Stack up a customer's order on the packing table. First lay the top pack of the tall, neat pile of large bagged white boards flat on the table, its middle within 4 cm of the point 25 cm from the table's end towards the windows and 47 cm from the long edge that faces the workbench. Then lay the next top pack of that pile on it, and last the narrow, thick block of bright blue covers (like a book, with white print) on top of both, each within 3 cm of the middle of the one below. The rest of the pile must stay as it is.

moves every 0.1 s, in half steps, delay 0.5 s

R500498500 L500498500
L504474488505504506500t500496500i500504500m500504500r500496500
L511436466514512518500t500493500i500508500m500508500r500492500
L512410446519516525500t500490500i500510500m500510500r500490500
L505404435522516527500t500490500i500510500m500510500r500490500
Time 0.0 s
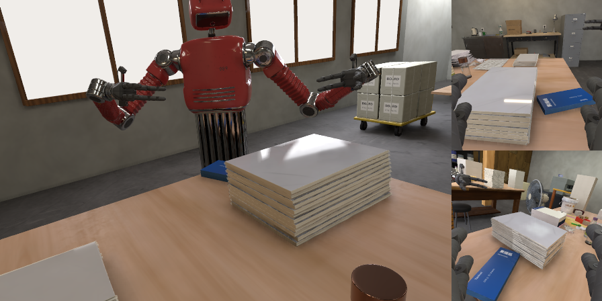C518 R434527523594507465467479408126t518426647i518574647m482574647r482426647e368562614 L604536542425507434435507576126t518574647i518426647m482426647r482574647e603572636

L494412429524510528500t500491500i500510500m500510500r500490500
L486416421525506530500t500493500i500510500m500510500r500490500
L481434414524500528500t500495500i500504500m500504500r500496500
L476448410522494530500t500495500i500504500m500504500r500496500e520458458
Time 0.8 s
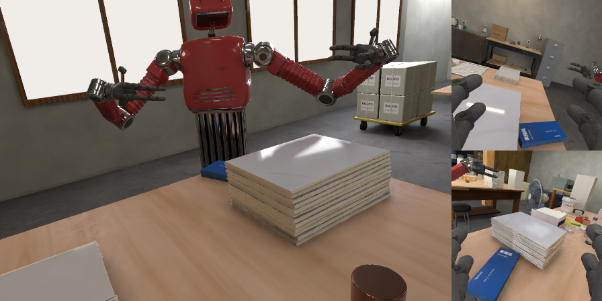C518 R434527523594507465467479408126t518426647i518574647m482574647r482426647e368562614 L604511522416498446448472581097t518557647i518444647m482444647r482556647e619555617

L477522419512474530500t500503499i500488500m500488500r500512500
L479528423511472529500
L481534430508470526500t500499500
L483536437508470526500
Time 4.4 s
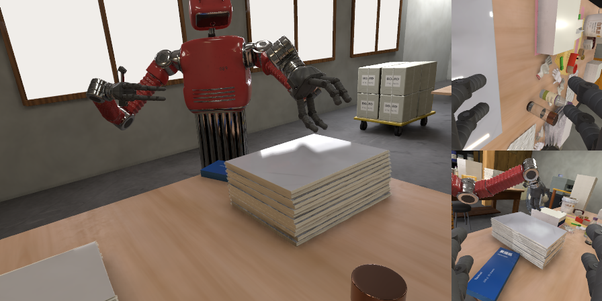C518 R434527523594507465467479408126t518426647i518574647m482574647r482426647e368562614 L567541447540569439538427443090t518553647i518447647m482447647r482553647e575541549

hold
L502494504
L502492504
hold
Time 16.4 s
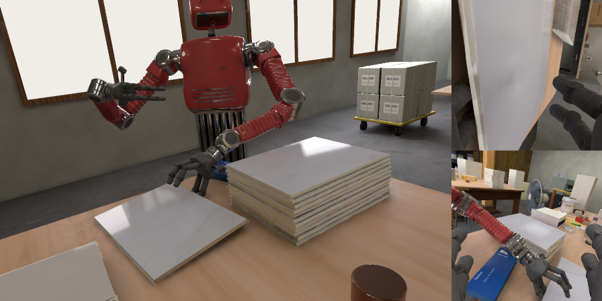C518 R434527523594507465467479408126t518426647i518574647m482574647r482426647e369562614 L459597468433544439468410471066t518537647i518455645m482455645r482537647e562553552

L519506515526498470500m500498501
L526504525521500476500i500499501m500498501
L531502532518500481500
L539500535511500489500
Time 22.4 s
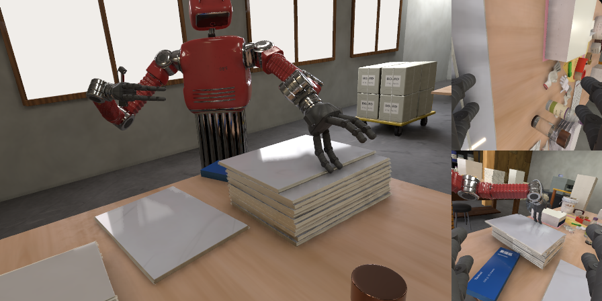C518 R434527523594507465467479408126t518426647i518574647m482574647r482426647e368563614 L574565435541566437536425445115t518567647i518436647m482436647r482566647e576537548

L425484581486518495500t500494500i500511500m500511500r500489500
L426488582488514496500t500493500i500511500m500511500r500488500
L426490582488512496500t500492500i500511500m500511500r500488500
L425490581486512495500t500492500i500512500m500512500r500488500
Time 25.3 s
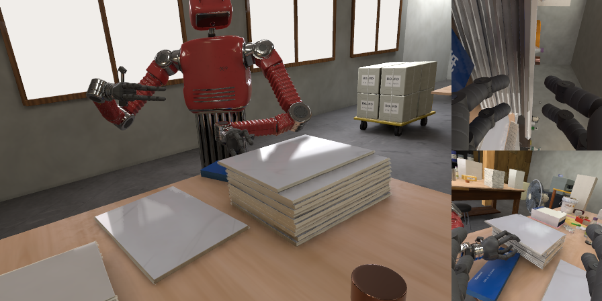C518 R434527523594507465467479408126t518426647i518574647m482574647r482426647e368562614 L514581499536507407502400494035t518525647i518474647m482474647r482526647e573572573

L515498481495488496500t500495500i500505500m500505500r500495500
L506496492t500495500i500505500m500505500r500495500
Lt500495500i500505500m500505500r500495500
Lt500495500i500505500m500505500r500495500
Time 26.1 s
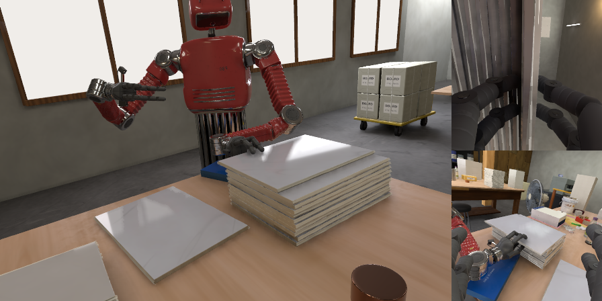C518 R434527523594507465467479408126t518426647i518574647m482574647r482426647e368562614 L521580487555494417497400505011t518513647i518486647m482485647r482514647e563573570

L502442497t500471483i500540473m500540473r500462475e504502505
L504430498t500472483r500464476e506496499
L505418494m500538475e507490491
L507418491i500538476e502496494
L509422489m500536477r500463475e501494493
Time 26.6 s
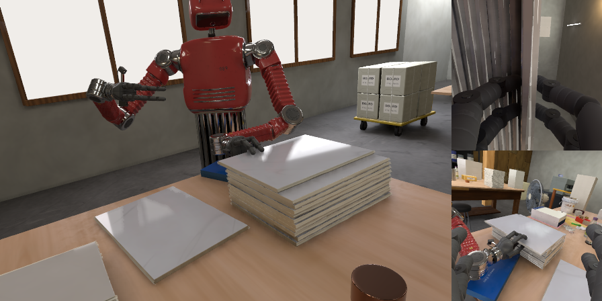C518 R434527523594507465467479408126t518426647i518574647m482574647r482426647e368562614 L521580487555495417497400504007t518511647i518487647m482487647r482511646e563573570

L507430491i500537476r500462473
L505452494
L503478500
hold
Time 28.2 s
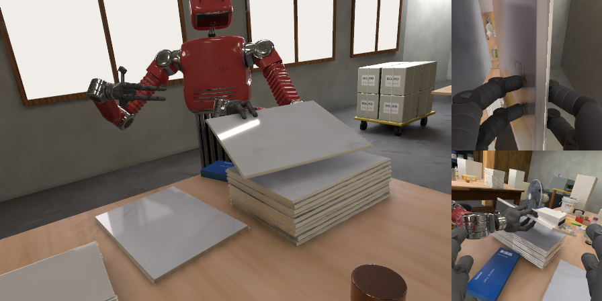C518 R434527523594507465467479408126t518426647i518574647m482574647r482426647e368562614 L515549482534500406495400498006t519510647i518489645m482490645r482512647e570568567

L414506477501540498500m500534479r500460471
L417508476501540498500
L421512474500540500500
L424514474500538503500
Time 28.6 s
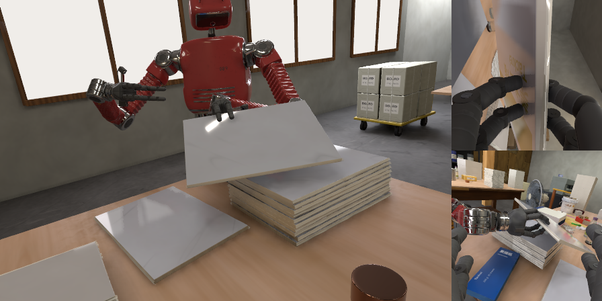C518 R434527523594507465467479408126t518426647i518574647m482574647r482426647e368562614 L497548477507506400489401493006t519510647i518489645m482490645r482512647e567565563

L427520474502540504500
L433524476502540504500
L444532477502540504500t499471481m500533480
L453542482500538503500
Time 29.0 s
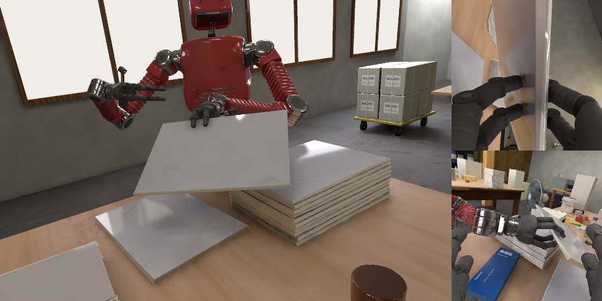C518 R434527523594507465467479408126t518426647i518574647m482574647r482426647e368562614 L478551472479510403487401492006t519510647i518489645m482490645r482512647e565561559

L467552487502536501500
L478556493503534502500i500537478r500459470
L494554498503524500500
L506544505502512497500
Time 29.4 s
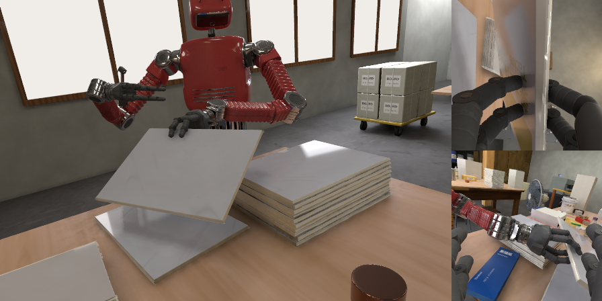C518 R434527523594507465467479408126t518426647i518574647m482574647r482426647e368562614 L462556466452513413488401492006t519510647i518489645m482490645r482512647e563556555

L511538511502504494500
L513538515506502495500t500477487i500529485m500526487r500467479
L515540517509500492500t500492497i500510497m500510497r500488495
L519546518513500487500t500501500i500500501m500501500r500501500
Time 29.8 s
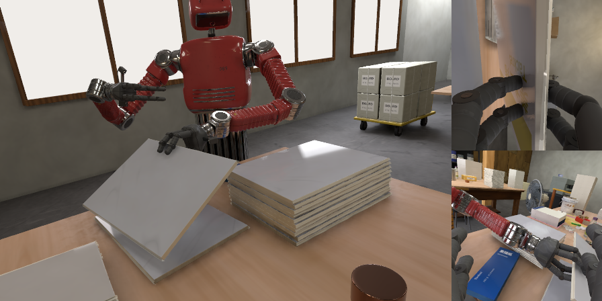C518 R434527523594507465467479408126t518426647i518574647m482574647r482426647e368562614 L453567463431515429488401491006t518510647i518489645m482490645r482512647e561552552

L518550519515500484500i500499500m500501499
L519556518516498482500t500501500m500501499r500502501
L515554514515500484500t500501500i500500499r500502501
L513546510512500484500t500503500i500499499m500500498r500504500
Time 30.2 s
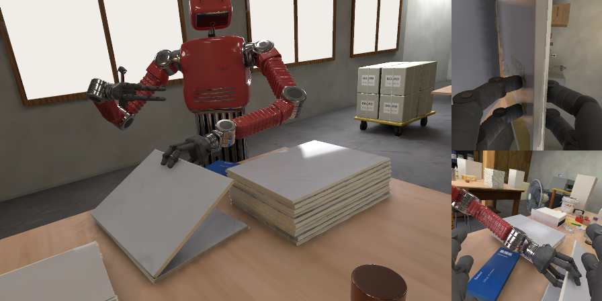C518 R434527523594507465467479408126t518426647i518574647m482574647r482426647e368562614 L455577465428521434484402487005t518510647i518489645m482490645r482511647e563551551

L507522508507500491500t500508500i500495499m500496499r500507500
Lt500510500i500490499m500491499r500509500
L500496503t500511500i500487499m500488499r500511500
Lt500511499i500485498m500486498r500511499
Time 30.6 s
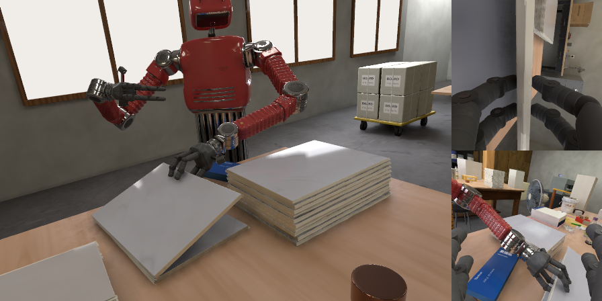C518 R434527523594507465467479408126t518426647i518574647m482574647r482426647e368562614 L458589468431535437474406477010t518511647i518485647m482486647r482512647e565545549

Lt500511499i500485498m500485498r500512499
Lt500511500i500485498m500485498r500512500
Lt500509500i500487498m500488498r500510500
Li500491499m500491499
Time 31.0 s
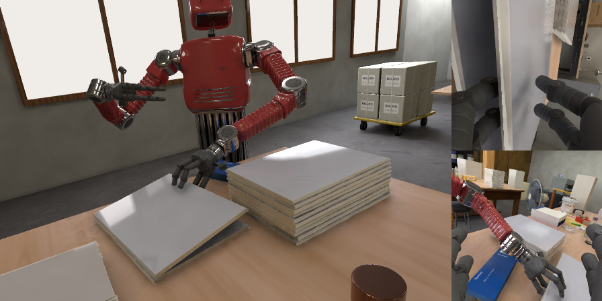C518 R434527523594507465467479408126t518426647i518574647m482574647r482426647e368562614 L460596470434544439467410471025t518519647i518478647m482478647r482518647e564541546

hold
Li500496501m500496501
L502506504505500496500
L501506506515500487500i500498501m500498501
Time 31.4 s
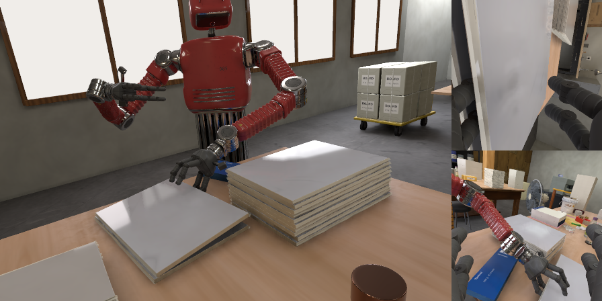C518 R434527523594507465467479408126t518426647i518574647m482574647r482426647e368562614 L460595469434543439467410471057t518532646i518460645m482460645r482532647e564541546

L501508506522500479500i500498501m500498501
L505506506524498476500i500498501m500499501
L511502509522498474500i500499501m500500501
L521500516521500476500i500498501m500499501e459404481
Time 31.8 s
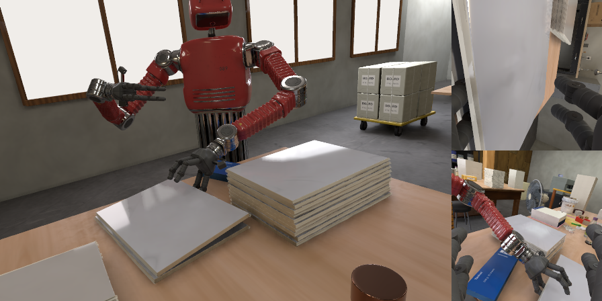C518 R434527523594507465467479408126t518426647i518574647m482574647r482426647e368562614 L459595469434543439467410471066t518538646i518455645m482456645r482538647e564541546

L528500522518500481500i500498501m500499501e473420489
L532500527513500487500i500499500m500500501e495446496
L534496531507500491500i500499500e516468499
L532494530505500494500i500502499m500503499e533486503
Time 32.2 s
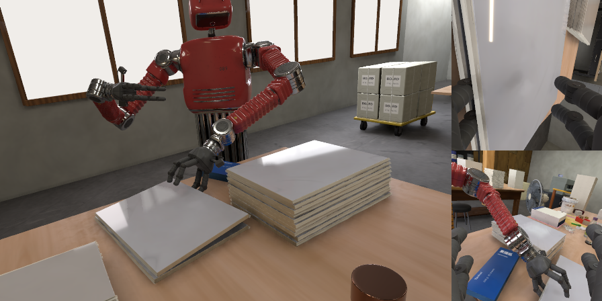C518 R434527523594507465467479408126t518426647i518574647m482574647r482426647e368562614 L460597470440558446457419460064t518538646i518458646m482457646r482538647e558524540

L529476528503496500500i500504500m500504499e542488505
L524434518499486504500i500505500m500504499e554474509
L527398514497478508500m500503500e561462512
L539394515497476508500e568462517
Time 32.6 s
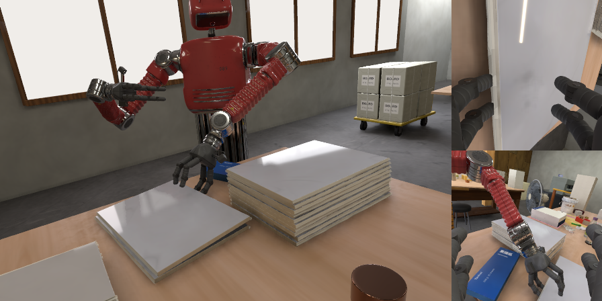C518 R434527523594507465467479408126t518426647i518574647m482574647r482426647e369562614 L465598474449572453447431451066t518538646i518456647m482456647r482538647e553509537

L555396514497476508500
L565404517497476508500
R516498499504502505500 L572410521495478509500
R544502496512504517500 L578418523495478509500
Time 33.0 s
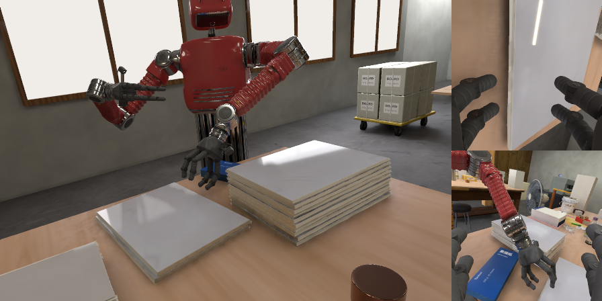C518 R434527522594507465467479408126t518426647i518574647m482574647r482426647e368562614 L471592479451573452449432448062t518538646i518460647m482460647r482538647e563505538

R570504491519506525500 L582422521497478508500
R581504490522508527500 L585426521498480506500
R579506490522510527500 L584426522496480505500
R577506492521510529500 L584424522496480505500
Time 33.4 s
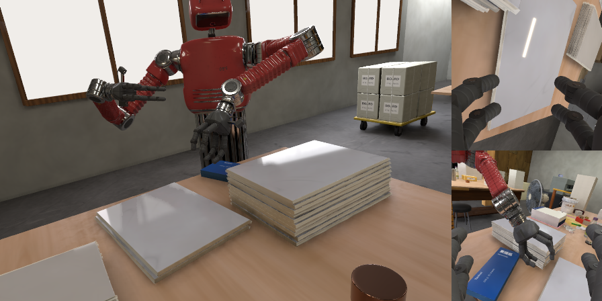C518 R434527523594507465467479408126t518426647i518574647m482574647r482426647e368563614 L482571482457569442462428442060t518538646i518462647m482462647r482538647e578497543

R579506493521510529500 L585424521496480505500
R581506494522512527500 L585424518498480503500
R578508497522514527500 L583424517499482502500
R578508500521514529500 L583420517500482500500
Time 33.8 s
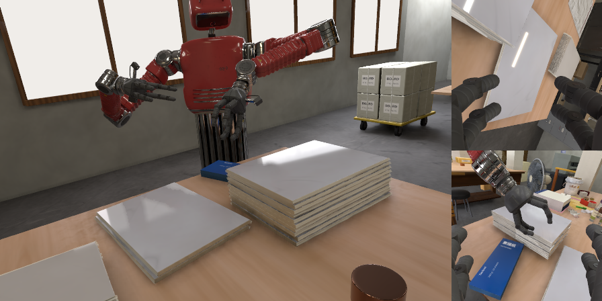C518 R446529521590525464467485407126t518426647i518574647m482574647r482426647e367556607 L499555486463565434476425439060t518538646i518462647m482462647r482538647e595492552

R579506503521514529500 L585420515500482500500e545488560
R579506506519514528500 L585422515502484501500
R576508506519514528500 L583424514503484500500
R576510506519514528500 L584420512501482498500
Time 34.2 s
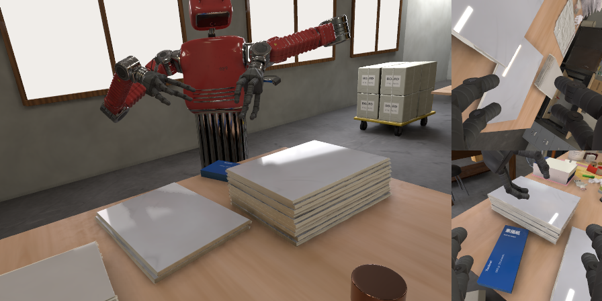C518 R462531519580547463462492408126t518426647i518574647m482574647r482426647e371548594 L517540490470562428487422438060t518538646i518462647m482462647r482538647e609489565

R579508506519514528500 L584420512501482498500
R578510507520516526500 L583420514501484498500
R562506505517514521500 L567436511500486500500
R535502504509506512500 L538464507500492500500
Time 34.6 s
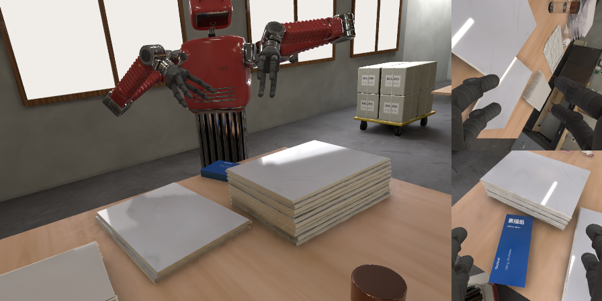C518 R478534519565567464454497411126t518426647i518574647m482574647r482426647e383538579 L535524493479562425495422437060t518538646i518462647m482462647r482538647e619487578

hold
R496498502500500500500
hold
hold
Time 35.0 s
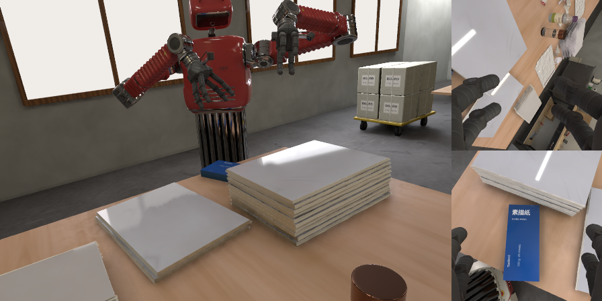C518 R494537520546583469445499416126t518426647i518574647m482574647r482426647e401528567 L552508496488563423503423436060t518538646i518462647m482462647r482538647e624489587

hold
hold
R499496502 L497496500
R502494501
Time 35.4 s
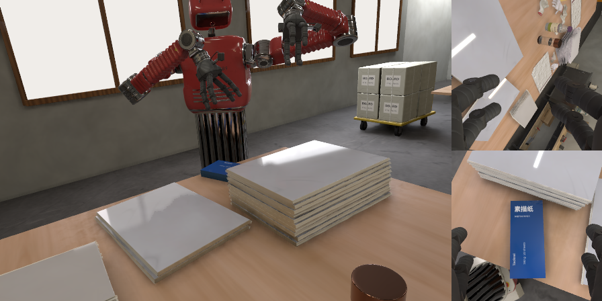C518 R497538520541587471443500418126t518426647i518574647m482574647r482426647e407526564 L557504496491563423505423436060t518538646i518462647m482462647r482538647e625489589

hold
hold
hold
R500500503 L500500503
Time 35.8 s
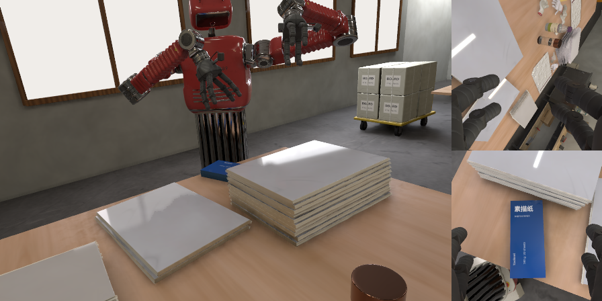C518 R497538520541587471443500418126t518426647i518574647m482574647r482426647e407526564 L557504496491563423505423436060t518538646i518462647m482462647r482538647e625489589

R500508503e503518500 L499508502e500514497
R499518502e506536499 L500518500e499534492
R500530500e507550498 L500530500e499552489
R500538500e508556496 L500540500e499560489
R500548503e508564496 L500548503e500564490
